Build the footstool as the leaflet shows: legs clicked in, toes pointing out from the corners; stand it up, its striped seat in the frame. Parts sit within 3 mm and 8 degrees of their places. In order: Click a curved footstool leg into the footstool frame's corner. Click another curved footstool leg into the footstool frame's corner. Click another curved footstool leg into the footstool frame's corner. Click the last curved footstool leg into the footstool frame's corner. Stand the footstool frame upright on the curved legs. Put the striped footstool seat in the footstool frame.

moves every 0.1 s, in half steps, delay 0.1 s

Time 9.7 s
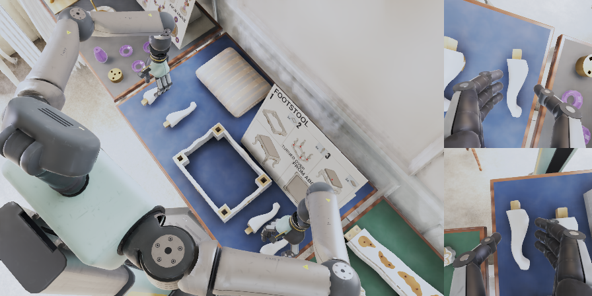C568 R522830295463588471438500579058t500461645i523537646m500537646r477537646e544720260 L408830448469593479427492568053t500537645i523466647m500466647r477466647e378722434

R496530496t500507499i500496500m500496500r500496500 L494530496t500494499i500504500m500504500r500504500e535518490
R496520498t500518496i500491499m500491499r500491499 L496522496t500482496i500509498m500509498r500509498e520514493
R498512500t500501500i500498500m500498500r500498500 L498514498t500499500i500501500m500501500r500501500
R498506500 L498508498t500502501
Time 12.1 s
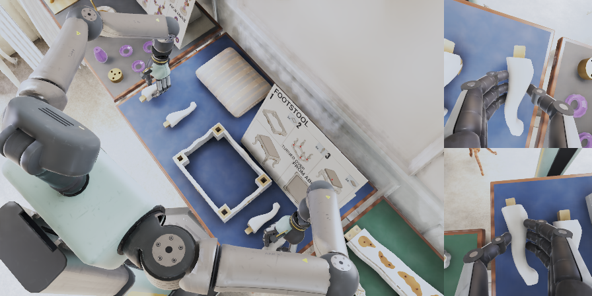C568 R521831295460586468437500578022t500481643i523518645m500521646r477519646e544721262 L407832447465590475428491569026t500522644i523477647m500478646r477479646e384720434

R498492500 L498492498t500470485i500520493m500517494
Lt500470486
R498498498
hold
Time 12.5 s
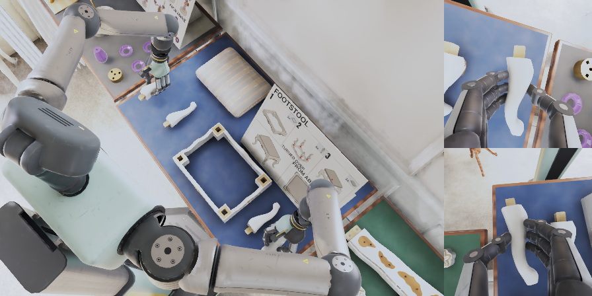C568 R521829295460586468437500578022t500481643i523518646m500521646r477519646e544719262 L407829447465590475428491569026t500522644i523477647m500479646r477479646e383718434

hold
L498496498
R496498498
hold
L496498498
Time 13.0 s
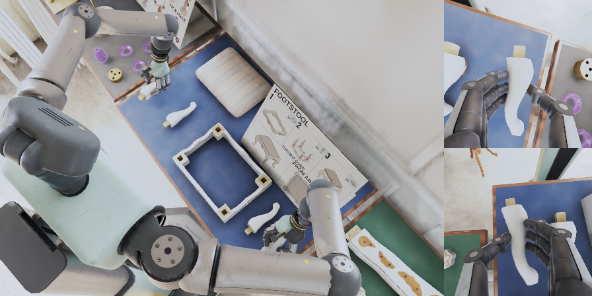C568 R520828295460586467437500578022t500481643i523518646m500521646r477519646e544719262 L407829447465590475428491569026t500522644i523477647m500479646r477479646e383718434

hold
hold
R498486500 L500486498
R498474500502498500500t500524489i500487495m500481493e502480498 L500472498500502498500e496480502
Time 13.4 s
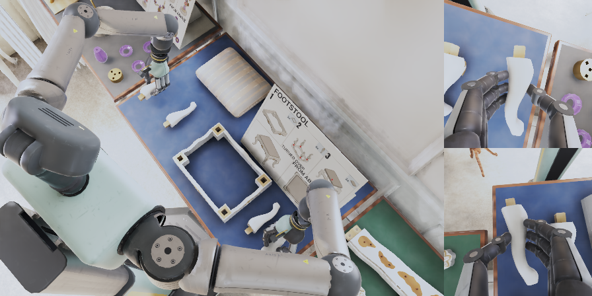C568 R520828295460586468437500578022t500481643i523518646m500521646r477519646e544719262 L407829447465590475428491569026t500522644i523477647m500479646r477479646e382718434

R498464498512488505500e503466488 L502462496501504484500e458464508
R494458498520476509500 L506456492501508468500
R488458497527466513500 L517460489502512454500
R486464497533460516500 L529468483505514444500
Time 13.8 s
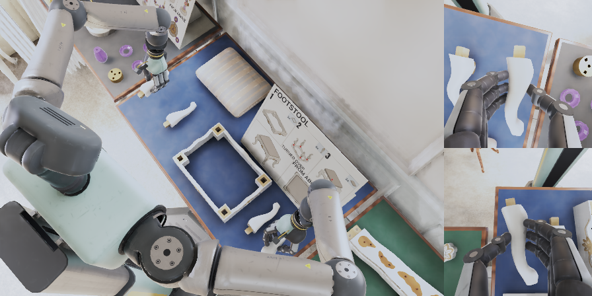C568 R520822295460587471431492572022t500481643i523518646m500521646r477519646e544713257 L408822446476594477430499571026t500522644i523477647m500479646r477479646e372711436

R486470499535458516500 L539476480505514440500
R484474501535458518500 L547480476505512442500
R484478501535458518500 L551484474505512442500
R484478501537456518500 L555486472507514440500
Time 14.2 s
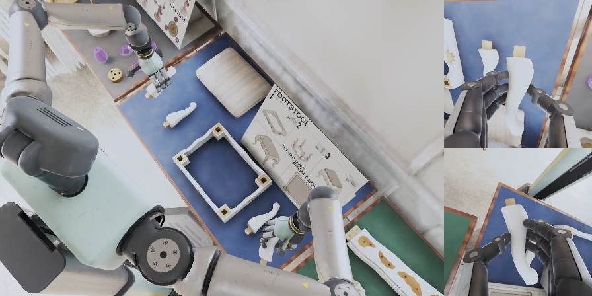C568 R517815295456588480415467542022t500481643i523518646m500521646r477519646e542710248 L417817442514597480442524578026t500522644i523477647m500479646r477479646e347709433

R480480501535456518500 L557486471507514440500
R478480501535456518500 L560486467509512440500
R478482503535458518500 L562488465511510442500
R478482505535456518500 L568490461511510442500e488524491
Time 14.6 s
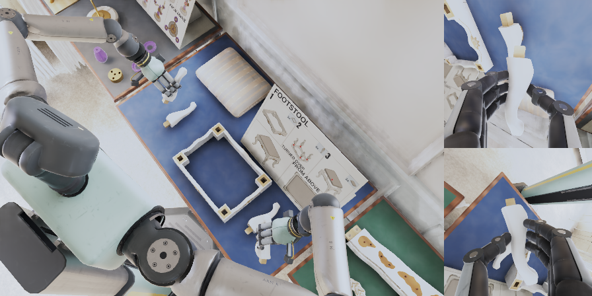C568 R513811295450586488414449501022t500481643i523518646m500521646r477519646e540710241 L431814435552583482465541584026t500522644i523477647m500479646r477479646e332713427

R478482507535456520500 L572488455513508443500
R478482509533456520500 L572486453514506445500
R476482509533456518500 L577486445516502447500
R471482511533456518500 L579482439518498451500
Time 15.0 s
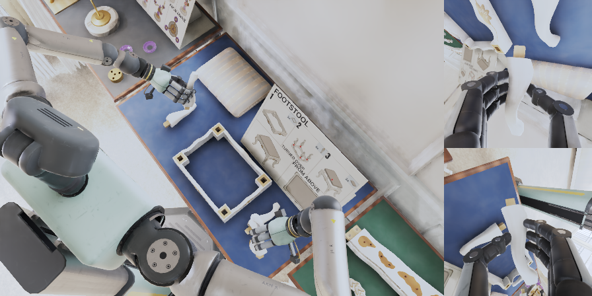C568 R508807297441580492429443460022t500481643i523518646m500521646r477519646e540709240 L448811426581557484488542590026t500522644i523477647m500479646r477479646e331720426

R469482513533456520500 L581476430524490457500
R469482515531454519500 L577472425527480467500e556570501
R469482519531454519500 L559470427527466481500e552568496
R465482522531454519500 L539474430528454495500e559582487
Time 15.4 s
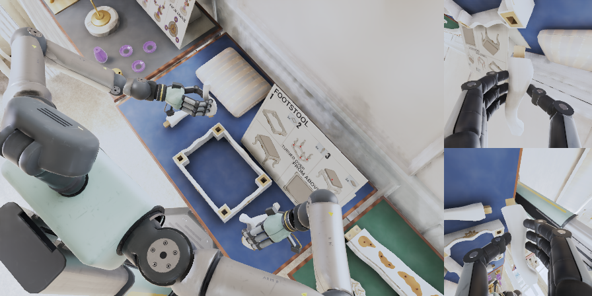C568 R501803300433573489456449426022t500481643i523518646m500521646r477519646e541710245 L466805413595531498493529596026t500522644i523477647m500479646r477479646e340733426

R461482526529454519500t500524490i500486494m500481492e515494563 L517488443526448509500
R459482530527454517500e515484575 L500506460519448519500
R456482538525452517500 L493534474513456519500
R456484542521452517500 L495554486507470514500
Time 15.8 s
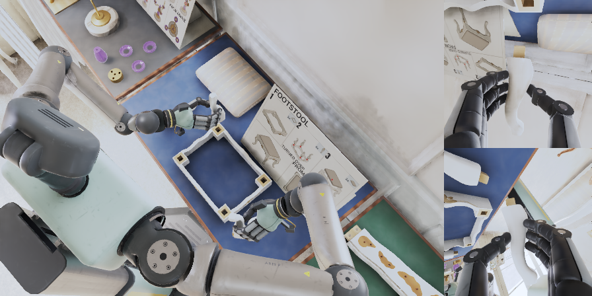C568 R493799306428566480493464407022t500480643i523517645m500520646r477518646e544708258 L471802402587533536459509591026t500522644i523477647m500479646r477479646e353752421

R454488550519448517500 L496548492504484508500
R454496554517448517500 L498530496
R458510554511448515500 L498514500
R464526550508448510500
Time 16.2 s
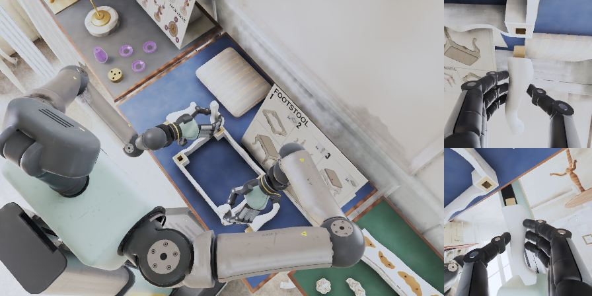C568 R484797316431561461534480408022t500480644i523517645m500520646r477518646e544708283 L470811401579537549446503584026t500522644i523477647m500479646r477479646e360764414

R474544535504460506500
R485556517502472502500 L498498496
R496548502
R500528498
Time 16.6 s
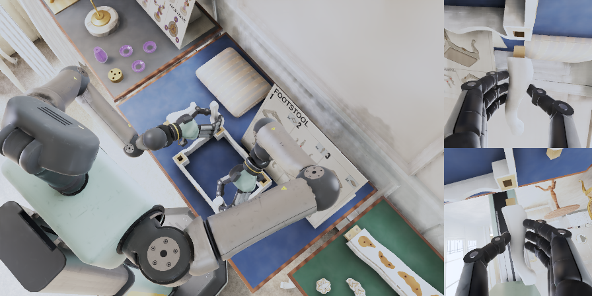C568 R479806324442558443562485423022t500480644i523517645m500520646r477518646e536712310 L470812401579537549446503584026t500522644i523477647m500479646r477479646e360764413

R502512496502500500500
R500502498
hold
hold
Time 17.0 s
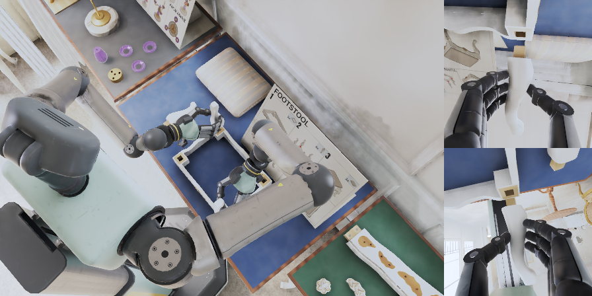C568 R479810324443559442563486423022t500480644i523517645m500520646r477518646e535715312 L470812400579537549446503584026t500522644i523477647m500479646r477479646e360764413

R500500498
R502502498 L498502496502500500500
R502504498500498500500 L498508494
R502506500 L498510494
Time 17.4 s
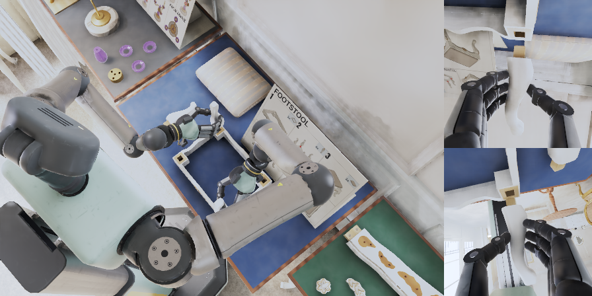C568 R479811324443559442563486423022t500480644i523517645m500520646r477518646e535715312 L470812401579537549446503584026t500522644i523477647m500479646r477479646e360764413

R502506500 L498508496500500502500
R502504498 L498508496
R500506498500498502500 L498508496
R498508498 L498508496
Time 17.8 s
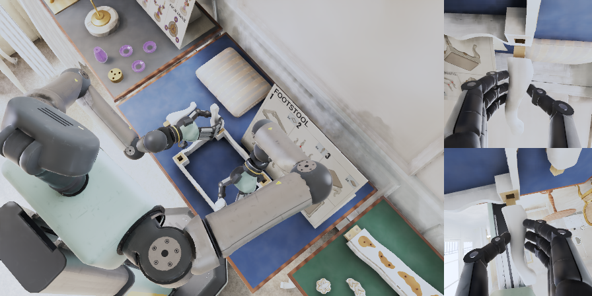C568 R480812324444559442563486424022t500480644i523517645m500520646r477518646e534716313 L470814400579537549446502584026t500522644i523477647m500479646r477479646e361765412

R498508498500500500500 L498508498
R500508498 L498510498
R500510498 L498510498
R498512498 L500510498
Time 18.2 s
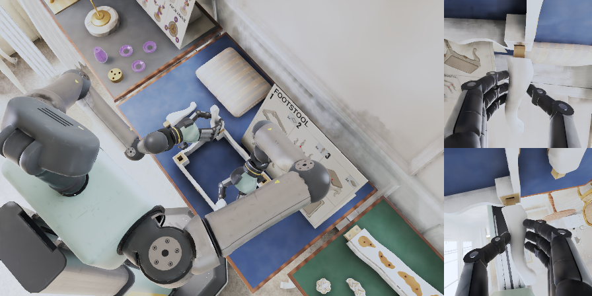C568 R480814324443558441564486424022t500480644i523517645m500520646r477518646e533717314 L470817400579538549446502584026t500522644i523477647m500479646r477479646e361766411

R498516498 L500510500
R498498498t500527486i500487495m500484495r500486495 L500494500
hold
hold
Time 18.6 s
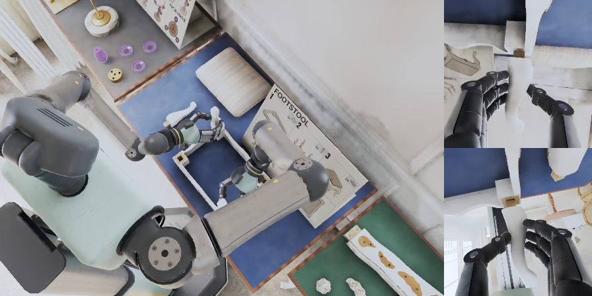C568 R481814324444558441564486424022t500480644i523517645m500520646r477518646e533717314 L470818400579538549446502584026t500522644i523477647m500479646r477480646e361767411

hold
L498496498
hold
R500500500 L498500498502500500500t500471487i500521492
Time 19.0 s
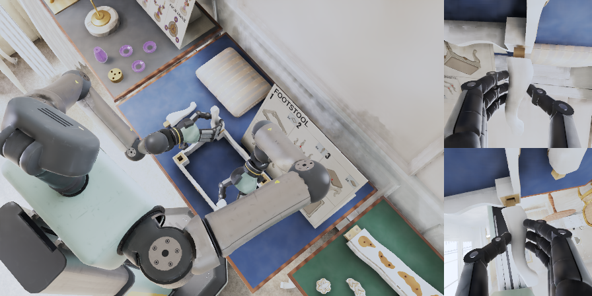C568 R480814324444558441564486424022t500481643i523518645m500521646r477519646e533717314 L470817400579538549446502584026t500522644i523477647m500479646r477480646e361766411

R498506498 L498504500
R498510498 L498508500
R498512500 L498508498
R498498500t500524488m500482493r500483493 L498498500
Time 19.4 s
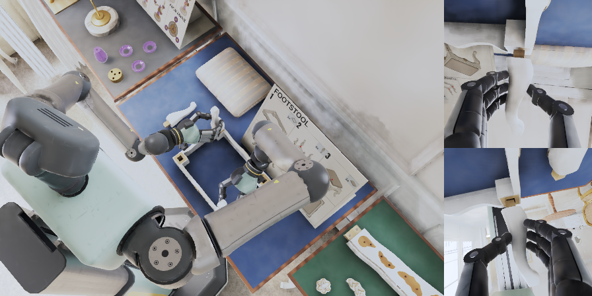C568 R480815324443558441564486424021t500482642i523518645m500521646r477520646e533717314 L470818400579537549446502584026t500522644i523477646m500479646r477480646e361767411

Rt500525488m500482494r500484494
Ri500497500m500481493r500483494
Ri500504503m500480493
hold
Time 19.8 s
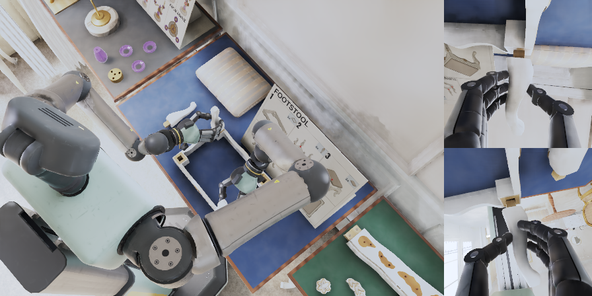C568 R480814324444558441564486424021t500483642i523508642m500522647r477521646e533717314 L470818400579537549446502584026t500522644i523477646m500479646r477480646e361767411

hold
hold
R498502498 L498500498
R498506498 L498504498
R498510496t500522488i500504501r500482493 L498506498
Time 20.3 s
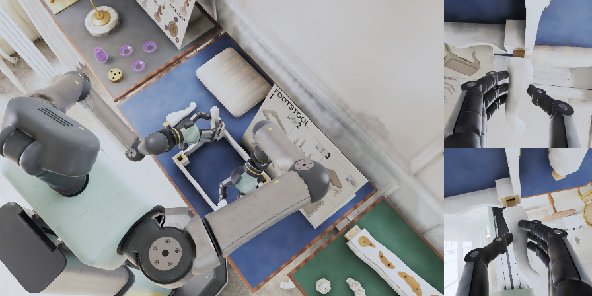C568 R480815324443558442564486424021t500484642i523509643m500523647r477521646e533717314 L470818400579537549446502584026t500522644i523477646m500479646r477480646e361767411

R498516496 L498508498
R500498498 L500498498
R498496496t500521490i500494498m500481494r500483495
hold
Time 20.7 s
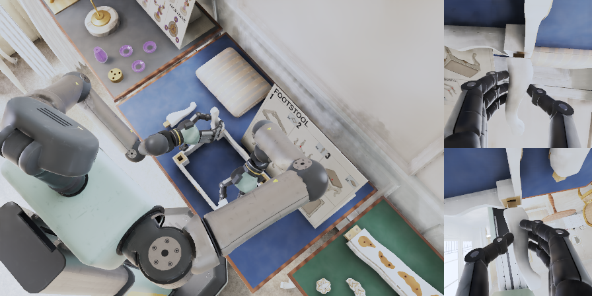C568 R480815325444558441564486424021t500485641i523512644m500524647r477521646e533717315 L470819400579537549446502584026t500522644i523477646m500479646r477480646e361767410

hold
Ri500497498m500480493r500483493
hold
Ri500501500
